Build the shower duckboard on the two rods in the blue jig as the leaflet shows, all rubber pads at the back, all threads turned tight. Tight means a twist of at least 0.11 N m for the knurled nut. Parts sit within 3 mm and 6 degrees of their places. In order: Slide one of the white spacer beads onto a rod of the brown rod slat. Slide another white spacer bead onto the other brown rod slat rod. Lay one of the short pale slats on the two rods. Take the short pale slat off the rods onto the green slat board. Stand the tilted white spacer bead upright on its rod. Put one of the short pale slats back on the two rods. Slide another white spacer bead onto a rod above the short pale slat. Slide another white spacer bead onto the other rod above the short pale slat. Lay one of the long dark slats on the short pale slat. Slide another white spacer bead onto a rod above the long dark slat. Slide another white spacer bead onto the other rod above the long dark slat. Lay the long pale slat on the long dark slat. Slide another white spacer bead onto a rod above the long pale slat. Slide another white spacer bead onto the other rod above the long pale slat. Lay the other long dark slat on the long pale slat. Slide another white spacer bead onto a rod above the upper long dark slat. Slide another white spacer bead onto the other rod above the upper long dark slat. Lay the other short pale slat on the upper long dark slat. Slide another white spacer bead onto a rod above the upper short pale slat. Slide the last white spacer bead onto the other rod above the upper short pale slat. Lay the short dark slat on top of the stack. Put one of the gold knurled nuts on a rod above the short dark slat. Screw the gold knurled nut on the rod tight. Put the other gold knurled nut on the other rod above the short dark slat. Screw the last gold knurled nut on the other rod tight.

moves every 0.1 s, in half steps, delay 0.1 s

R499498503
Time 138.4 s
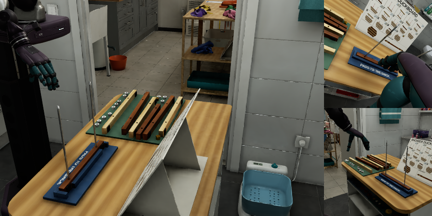C526 R396609526500600500587500451096t515488623i521606624m504606625r487607622l472604602e334484568

hold
Ri501500500r500489501l500498501
R501500502i502500500m501500500r500458494l502476507
Rm502500500r502436467l506446496
Rm502500500r503448447l507438468
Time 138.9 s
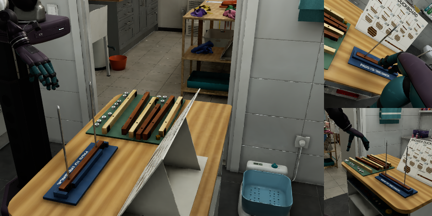C526 R396609526500600500587500451096t515488623i523605624m505606625r488564614l474578609e334484568

Ri501500500r502475456l504461454
Rl502488462
hold
Rr500501495l501501494
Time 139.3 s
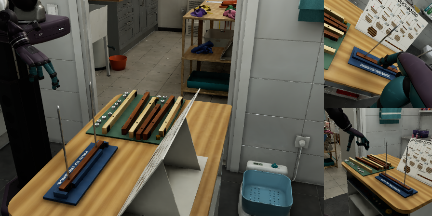C526 R396609526500600500587500451096t515488623i524605624m506606625r490539571l479539562e334484568

R499490503l500500498
R499478503
R501456502
R501434502
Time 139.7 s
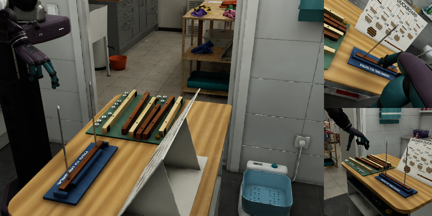C526 R396606526500600500587500451096t515488623i524605624m506606625r490540567l478539560e338481572

R501428502
R499440503
R499462503
hold
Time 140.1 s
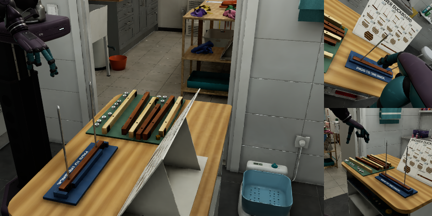C526 R396596526500600500587500451096t515488623i524605624m506606625r490540566l478539560e346472582

hold
hold
B500499502
B504490511
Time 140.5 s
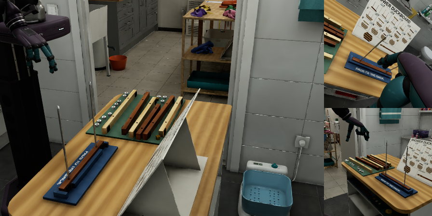C526 R396594526500600500587500451096t515488623i524605624m506606625r490540566l478539560e347472583

B509475527
B514462542
B518454551
B519453552
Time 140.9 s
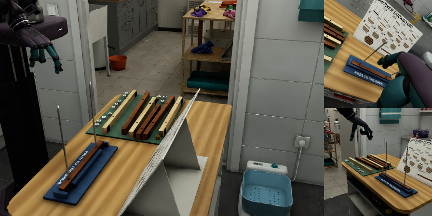C526 R405594517500600500592500462096t515488623i524605624m506606625r490540566l478539560e350472568

B516460545
B511472532
B505488515
hold
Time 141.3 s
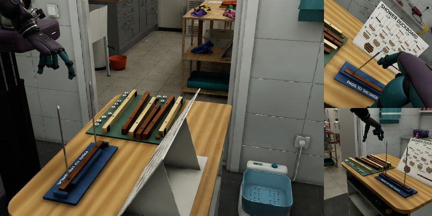C526 R415595509500600500596500471096t515488623i524605624m506606625r490540566l478539560e355472555

hold
hold
hold
hold
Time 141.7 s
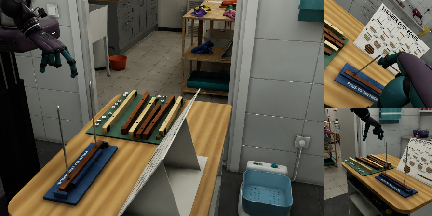C526 R415594511500600500596500471096t515488623i524605624m506606625r490540566l478539560e354472556

hold
hold
hold
hold
R498498501e503504509
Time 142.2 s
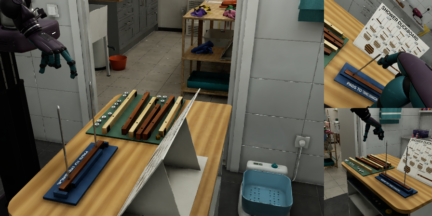C526 R415594510500600500596500471096t515488623i524605624m506606625r490540566l478539560e354472556

Re504506518
Re508512527
Re507514531
Re507520536
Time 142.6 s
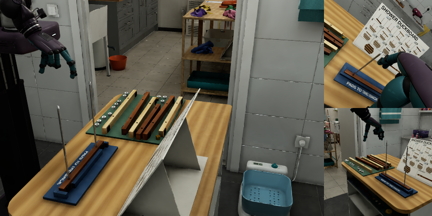C526 R415594510500600500596500471096t515488623i524605624m506606625r490540566l478539560e355474560

Re506524540
Re506528545
Re506532545
Re504534545
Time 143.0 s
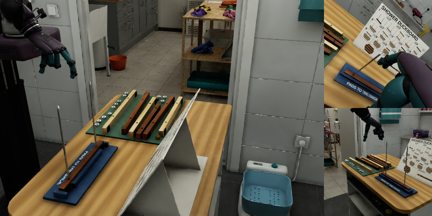C526 R415594510500600500596500471096t515488623i524605624m506606625r490540566l478539560e357479567

Re503536544
Re501538542
Re499538539
Re500538534
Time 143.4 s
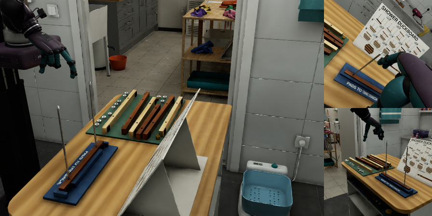C526 R415594510500600500596500471096t515488623i524605624m506606625r490540566l478539560e357486575

Re499536532
Re500534528
Re499530522
R500500500e500524517
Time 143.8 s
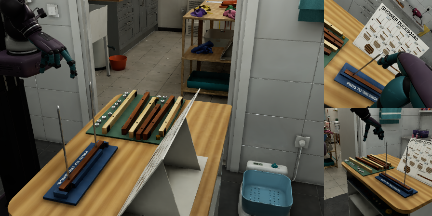C526 R415594510500600500596500471096t515488623i524605624m506606625r490540566l478539560e357492580

Re500518511
hold
hold
hold
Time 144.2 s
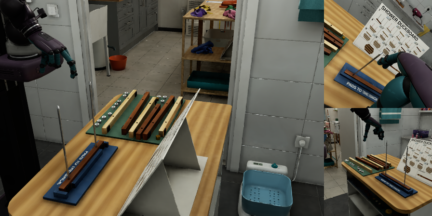C526 R415594510500600500596500471096t515488623i524605624m506606625r490540566l478539560e357494582

R505506509500504500500t500506501i500491501m500493500
R514512520500508500500t500512501i500485501m500488500
R532522541502514499500t500513501i500486501m500488500
R547532557502522499500t500513500i500489500m500488500
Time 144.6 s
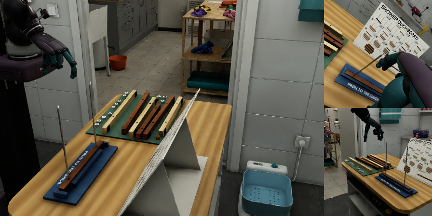C526 R419597515500600501594500465077t515500624i524591626m506594625r490540566l478539560e357494583

R561542573502528499500t500512500i500489500m500488500
R566546580502532499500t500513500i500490500m500488500
R563542577502530499500t500513500i500489500m500488500
R554536565502526499500t500511500i500488500m500488500
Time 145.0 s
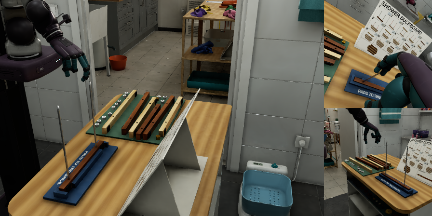C526 R429604527500600502587501450052t515513624i524579626m506581625r490540566l478539560e359494586

R547532557501524497500t500510500i500488500m500488500
R539528547501520497500t500509500i500494500m500493500
R534522539499516498500t500502500i500496500m500495500
R527518533500512500500t500503500m500497500e530506517
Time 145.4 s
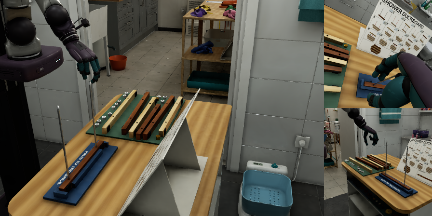C526 R438610537501600502579500439031t515523624i524568626m506570625r490540566l478539560e364494587

R524516531502512499500i500497499e531506520
R523514528501512497500t501510498i499495498m500495498r500500498l501500498e535506525
R524514530501512497500t500503499i500499499m500498499r500500499l501500500e542504533
R527518533500512500500t499500500i500502500m501500500e550508543
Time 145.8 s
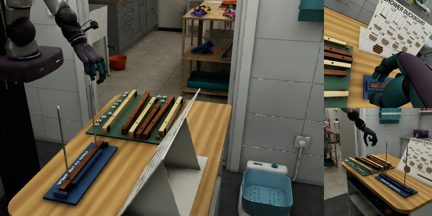C526 R442613542502600503574500433021t515529623i523565624m506566624r490540565l479539559e371495591

R528520534500514500500t499497501i501503501m500502501r500500501l500500501
R530520536500514500500t500498501
R531520538499516498500
R538524544501518497500
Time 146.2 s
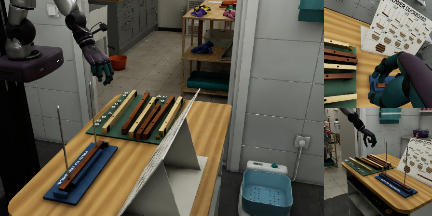C526 R447616548503600503569500427026t515526624i524567625m506567625r490540566l479539560e381497601

R550534560501524497500
R562542575501530497500e579556616
R573546586501534497500e575570626
R573548588501534497500e564578621
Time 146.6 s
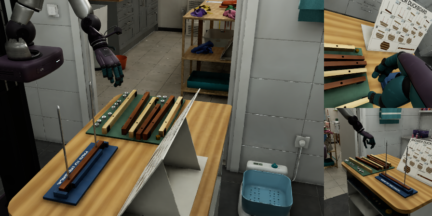C526 R460625563505600503552500415026t515526624i524567625m506567625r490540566l479539560e394507621

R571550587501534497500e553584613
R571550587501534497500e545586598
R571550587501534497500e538586584
R571548587501534497500e535586572
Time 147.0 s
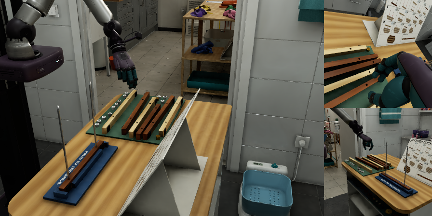C526 R472633577507600503535500406026t515526624i524567625m506567625r490540566l479539560e403522640

R572550584500534496500e534588564
R572548584500534496500
R573550586501534497500
R571550587501534497500
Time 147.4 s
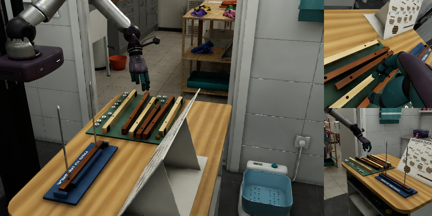C526 R486642593509600501514500401026t515526624i524567625m506567625r490540566l479539560e409538650

R571550587501534497500
R566550580500532496500
R557556568501528497500
R542556550501520497500
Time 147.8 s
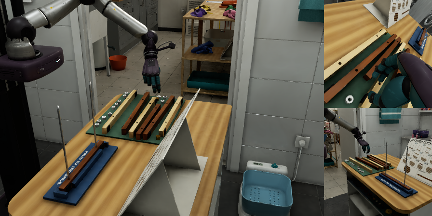C526 R499653609511599499492500400026t515526624i524567625m506567625r490540566l479539560e417556653

R523548528501512497500
R509532512
R501516504
R500506500500500500500
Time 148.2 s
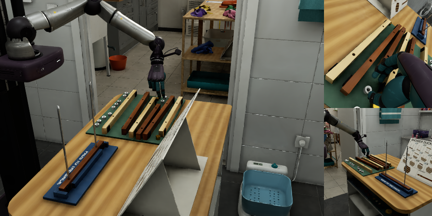C526 R501659612511599499488500401026t515526624i524567625m506567625r490540566l479539560e420563653

hold
hold
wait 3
R495496498
hold
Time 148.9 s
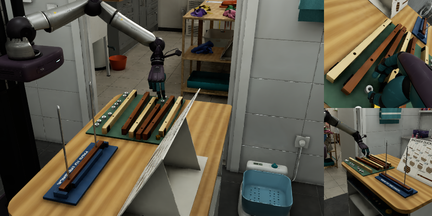C526 R501659612511599498488500401026t515526624i524567625m506567625r490540566l479539560e420564652

hold
hold
R497506499
R498516501
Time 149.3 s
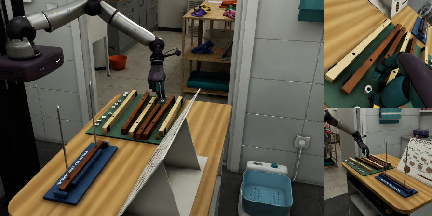C526 R501659612511599498488500401026t515526624i524567625m506567625r490540566l479539560e420564653

R498528501
R498532501
R497532499
R497526499
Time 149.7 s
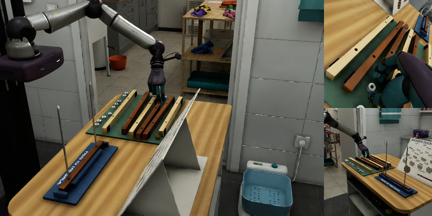C526 R501665612511599498488500401026t515526624i524567625m506567625r490540566l479539560e421568652

R497514499
hold
hold
Rt500506500i500496500m500496500
hold
